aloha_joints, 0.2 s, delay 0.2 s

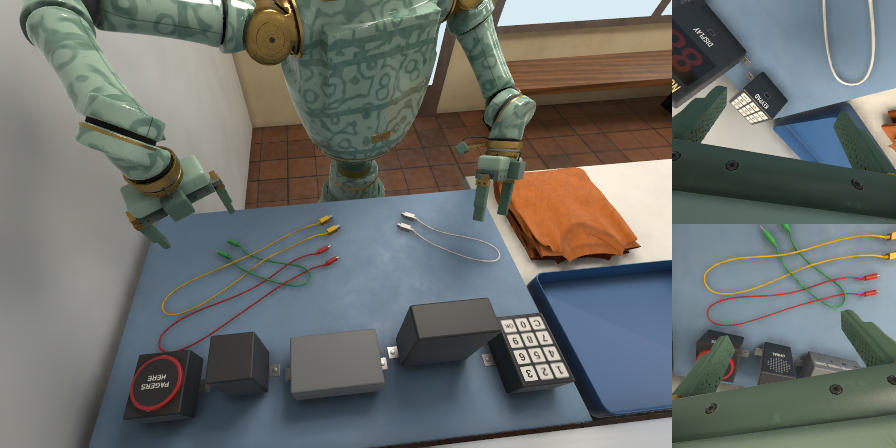R joints 8 112 -13 108 142 -95 31, 331 -488 275, -8 6 -100, -15 99 7, 110. L joints 34 25 -40 119 60 -101 98, 484 84 159, 54 -33 -77, -11 88 -46, 110. Torso joints 403. Base. Camera 732 -401 709, -54 24 -80, 43 90 -2
[0.588, 0.435, -0.693, 2.079, 1.045, -1.763, 1.717, 1.00, 0.145, 1.955, -0.227, 1.889, 2.472, -1.660, 0.549, 1.00, 0.403, 0.000, 0.000, 0.000]

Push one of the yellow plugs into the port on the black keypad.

[0.583, 0.435, -0.694, 2.074, 1.038, -1.754, 1.710, 1.00, 0.313, 1.593, -0.375, 1.974, 2.150, -1.702, 0.580, 1.00, 0.405, 0.000, 0.000, 0.000]
